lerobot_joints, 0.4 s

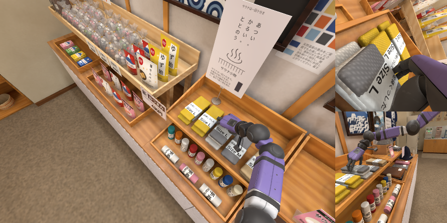R joints 54 42 48 -49 -47 -36, 521 -446 1094, 16 -37 -92, 92 40 0, 81, tips 15 1 123, 23 98 120, 6 96 124, -9 31 76, -17 32 67. Torso joints 535. Base. Camera 267 -25 1807, 53 -20 -82, -35 -94 0
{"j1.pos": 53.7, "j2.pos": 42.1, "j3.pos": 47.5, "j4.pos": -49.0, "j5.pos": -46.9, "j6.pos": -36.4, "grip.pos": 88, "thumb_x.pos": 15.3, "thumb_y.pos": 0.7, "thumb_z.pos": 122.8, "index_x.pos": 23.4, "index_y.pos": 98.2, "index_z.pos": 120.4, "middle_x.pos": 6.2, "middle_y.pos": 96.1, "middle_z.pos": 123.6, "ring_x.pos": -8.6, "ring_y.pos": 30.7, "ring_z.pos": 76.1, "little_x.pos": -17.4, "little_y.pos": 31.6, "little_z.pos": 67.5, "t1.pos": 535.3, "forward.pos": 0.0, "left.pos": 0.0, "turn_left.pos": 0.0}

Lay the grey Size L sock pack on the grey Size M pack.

{"j1.pos": 58.7, "j2.pos": 38.9, "j3.pos": 58.9, "j4.pos": -62.1, "j5.pos": -51.3, "j6.pos": -25.8, "grip.pos": 66, "thumb_x.pos": 15.4, "thumb_y.pos": 19.2, "thumb_z.pos": 121.8, "index_x.pos": 23.7, "index_y.pos": 87.8, "index_z.pos": 123.5, "middle_x.pos": 6.2, "middle_y.pos": 82.8, "middle_z.pos": 122.3, "ring_x.pos": -8.6, "ring_y.pos": 29.4, "ring_z.pos": 71.1, "little_x.pos": -16.2, "little_y.pos": 30.9, "little_z.pos": 61.2, "t1.pos": 535.3, "forward.pos": 0.0, "left.pos": 0.0, "turn_left.pos": 0.0}
